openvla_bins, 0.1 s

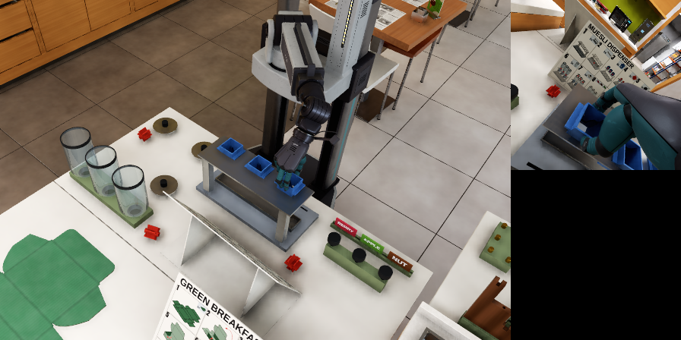R 107 31 1448, -5 68 73, -64 54 -55, 51, tips 15 13 122, 24 78 123, 6 78 123, -8 28 64, -17 31 56. Base. Camera 2067, 6 -68 -73

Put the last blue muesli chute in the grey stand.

128 130 130 128 128 128 99 128 128 128 128 128 128 128 128 128 128 128 128 128 128 128 128 128 128
